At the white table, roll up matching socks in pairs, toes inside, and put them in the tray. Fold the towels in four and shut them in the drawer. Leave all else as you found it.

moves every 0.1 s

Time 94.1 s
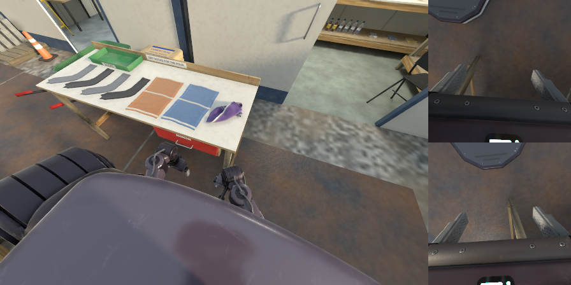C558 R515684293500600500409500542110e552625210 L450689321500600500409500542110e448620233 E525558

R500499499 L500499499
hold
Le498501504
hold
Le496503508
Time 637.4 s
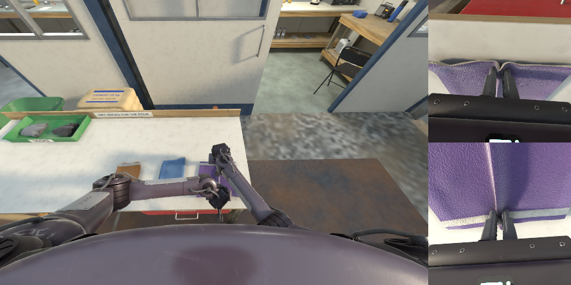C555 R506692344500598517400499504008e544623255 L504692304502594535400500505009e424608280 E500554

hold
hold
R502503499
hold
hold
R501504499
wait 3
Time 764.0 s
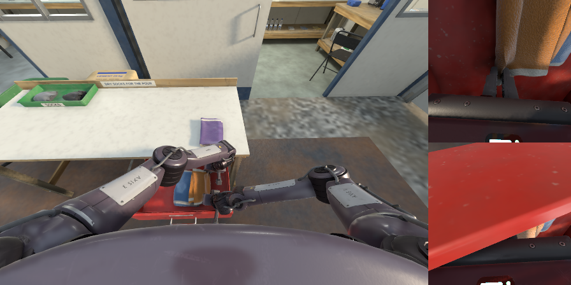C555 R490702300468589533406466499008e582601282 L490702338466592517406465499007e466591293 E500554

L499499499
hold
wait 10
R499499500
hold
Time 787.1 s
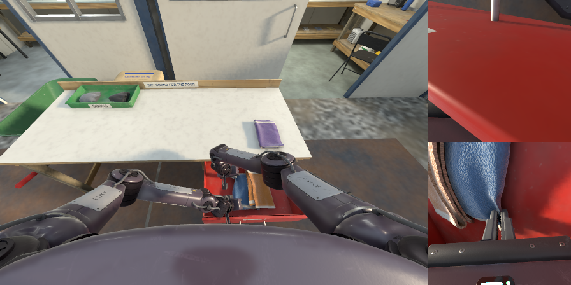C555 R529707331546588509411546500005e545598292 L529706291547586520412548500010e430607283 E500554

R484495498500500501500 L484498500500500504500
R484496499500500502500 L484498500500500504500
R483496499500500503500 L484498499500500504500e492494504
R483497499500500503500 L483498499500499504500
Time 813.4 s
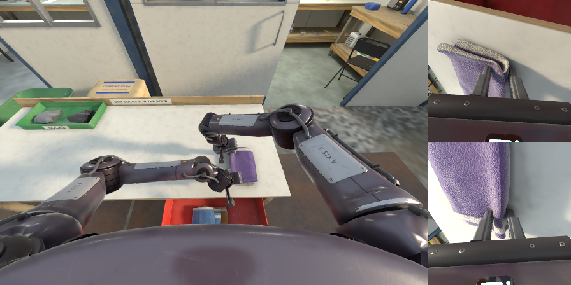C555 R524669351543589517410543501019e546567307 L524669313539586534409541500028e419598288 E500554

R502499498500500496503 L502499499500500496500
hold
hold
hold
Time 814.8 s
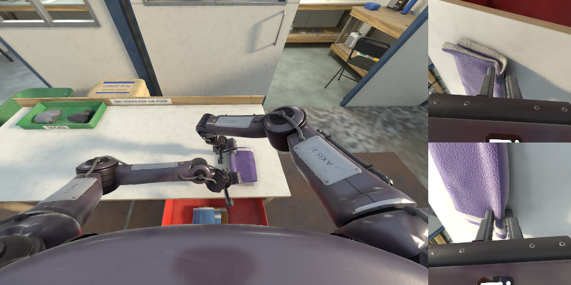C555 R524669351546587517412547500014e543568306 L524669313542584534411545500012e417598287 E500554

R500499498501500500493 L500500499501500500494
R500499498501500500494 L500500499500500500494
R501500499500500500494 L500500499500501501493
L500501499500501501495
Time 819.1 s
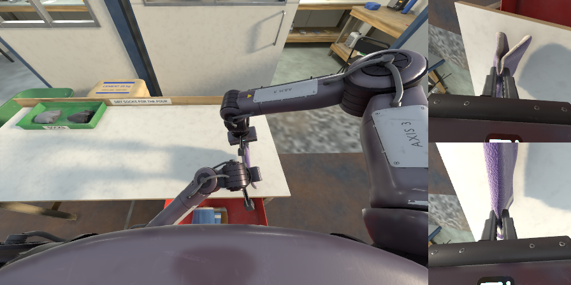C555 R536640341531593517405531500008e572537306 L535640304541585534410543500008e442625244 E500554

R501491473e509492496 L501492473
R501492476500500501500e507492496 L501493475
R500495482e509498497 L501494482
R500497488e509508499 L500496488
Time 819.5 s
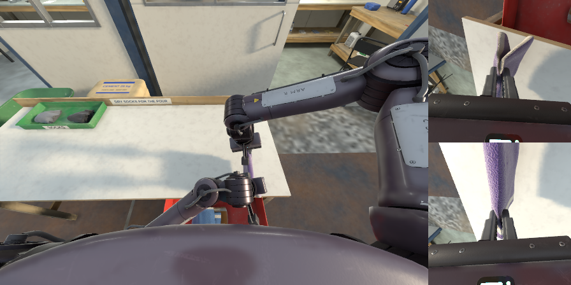C555 R536636331530594518405530500008e576534304 L536637294541585534410544500008e439625244 E500554

R500498494e506508500 L500498494
hold
hold
hold
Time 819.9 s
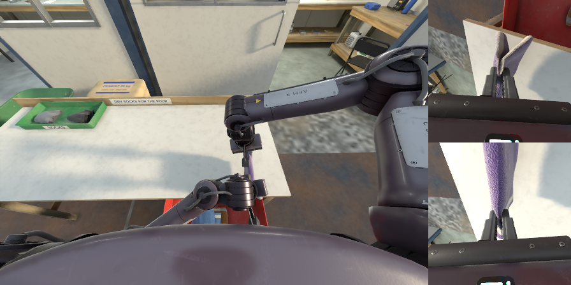C555 R536636330530594517405531500008e577536304 L536636293541585534410543500008e439625244 E500554

R499499499500500501500
hold
hold
L499499499
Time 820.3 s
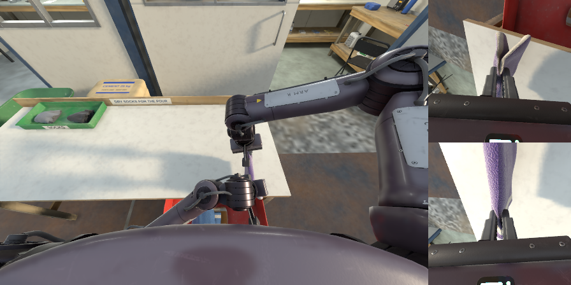C555 R536636330530594517405530500008e578536304 L536636293541585534410543500008e439625244 E500554

hold
hold
hold
hold
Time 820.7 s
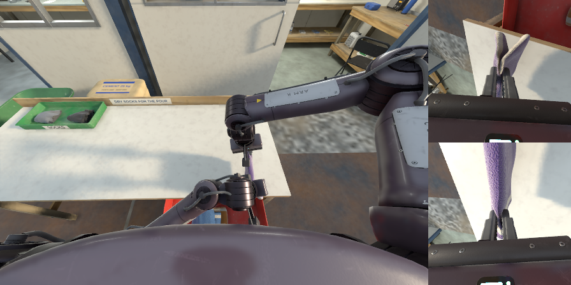C555 R536636330530594517405530500008e578536304 L536636293541585534410543500008e439625243 E500554

B498500500
B489500500
B476499500
B462498500
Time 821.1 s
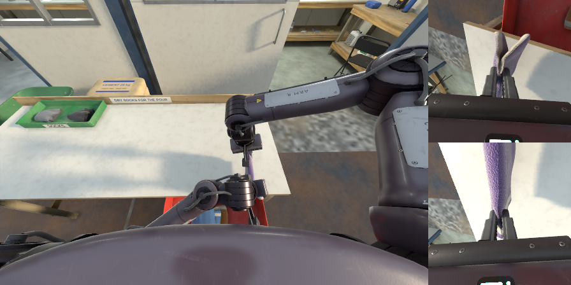C555 R536636329530594517405530500008e578536301 L536636291541585533410544500008e439625241 E500554

B451498500
B444498500
B441498500
B442498500
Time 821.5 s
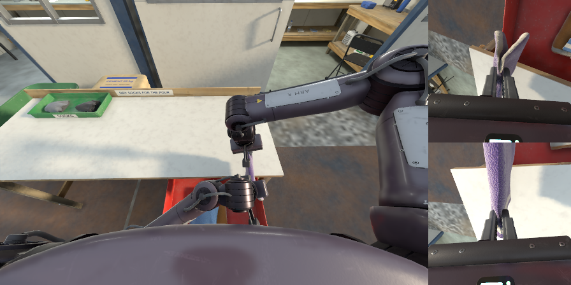C555 R536636330530594518405530500008e578536304 L536636292541585534410543500008e438625244 E500554

B446498500
B453498500
B463498500
B477499500
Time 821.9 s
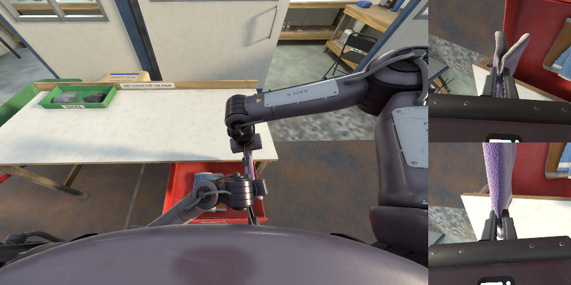C554 R536636331530594518405530500008e578536305 L536636294541585534410543500008e439626245 E500554

B491499500
hold
hold
hold
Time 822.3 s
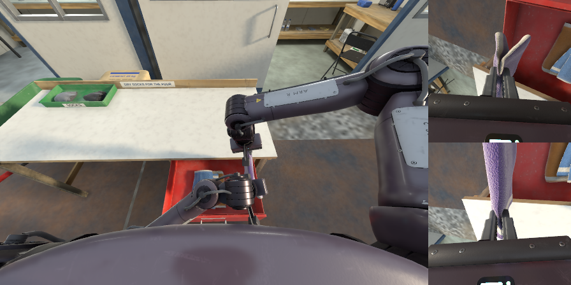C555 R536636330530594517405530500008e577536303 L536636293541585534410543500008e439625243 E500554

hold
hold
hold
hold
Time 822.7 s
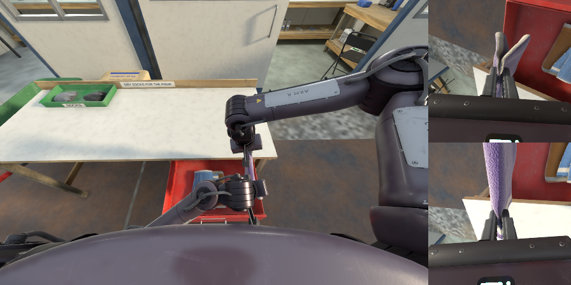C555 R536636330530594517405530500008e578536304 L536636293541585534410543500008e438625244 E500554

L500500501
hold
hold
R500503498 L499503498
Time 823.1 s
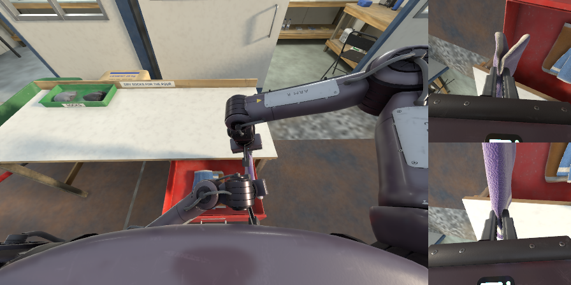C555 R536636330530594517405530500008e578536304 L536636293541585534410543500008e439625243 E500554

R500508498 L499509498
R500516499 L501517499
R500523500 L501523499
R500528500 L501527499
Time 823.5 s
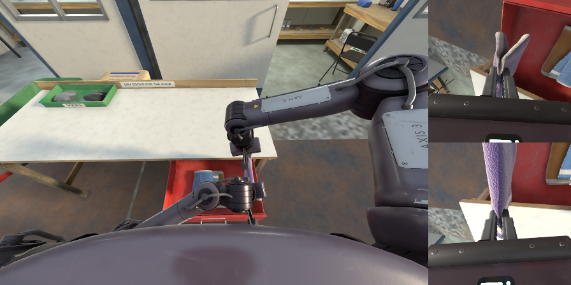C555 R537643330530594517405530500008e577540305 L536643293541585534410543500008e433624249 E500554

R501529499 L502529499
R501528498501500500500 L502529499
R501527498e491516504 L501528498
R502526499500500500500e493514503 L503525498500500499500
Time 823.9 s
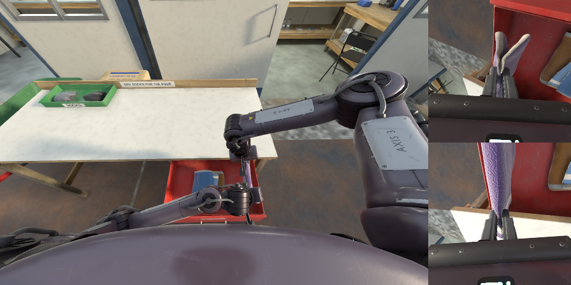C555 R537656330530594518405531501008e574548306 L537656293541585534410543500008e427621258 E500554

R505524499e497513501 L505523499e498498505
R508520499e501513500 L507520499e503495514
R509516500e507515498 L510517499e506495517
R510515500e512519496 L511515500e509498509
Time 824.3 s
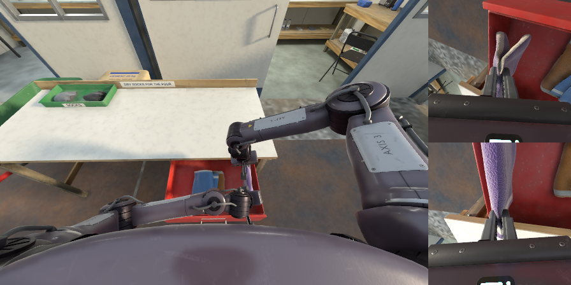C555 R541666330531594517405531500008e575554306 L540666293541584534410544500008e429619264 E500554

R511515500e513520495 L511515499e510500503
R511514500e512519494 L510514500e510500504
R510514500e509516495 L510514499e511500503
R507514500e507515495 L508514500e509500502
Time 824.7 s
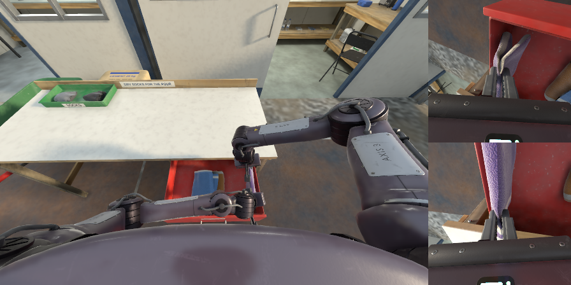C555 R545673330531594517405531500008e579561304 L545673293541585534410544500008e433619266 E500554

R506513500e506516495 L506513500e508500502
R503512500e503513496 L503512501e505500501
R500511501e499510498 L501511500
R498510501e497509499 L498511500
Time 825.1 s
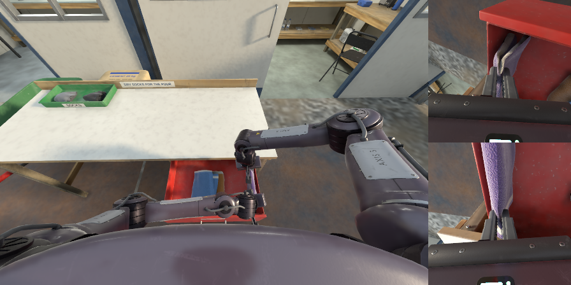C555 R547679331530594517405531500008e581567302 L547679294541585534410544500008e435618267 E500554

R497509500e496510499 L496509500
R494507500e496512498 L493508500
R491506500e494512499 L492507500
R489505500e492510500 L490506500
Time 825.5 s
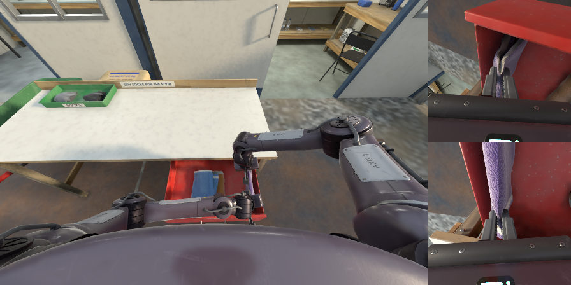C555 R545682331531594517405531500008e579571302 L545683294541585534410544500008e434618267 E500554

R489505500e490507501 L489505499
R489505499 L489504499
R488505499 L489505500
R488504500 L488505500
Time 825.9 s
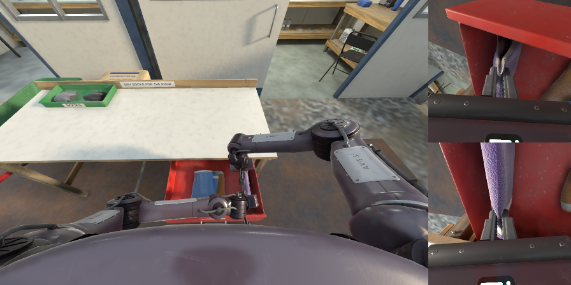C555 R540685332531594517405531500008e575574302 L540685295541585534410544500008e430618266 E500554

R487504500 L487504500
R487504500500500499500 L487504499
R487503500 L487504499
R487503500 L487503500
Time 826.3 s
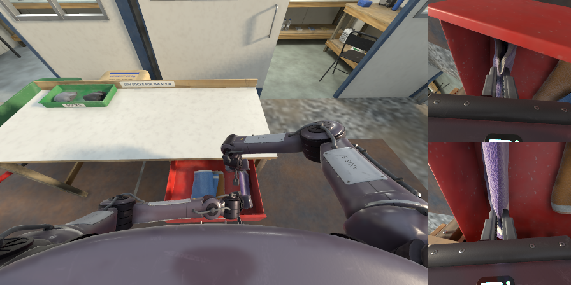C555 R535687332532593517405532500008e569577303 L535687295541585534410544500008e426617266 E500554

R488503500 L489503500
R491502499 L492502500
R495501499 L495501499
L498500499
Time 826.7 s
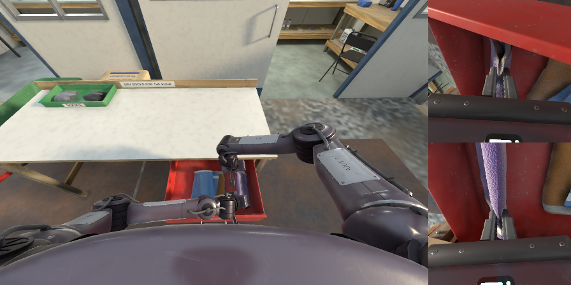C555 R531689332532593517405532500008e566579303 L531688295541585534410544500008e423617265 E500554

L499500499
hold
hold
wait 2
R498500500500500499500 L498500500
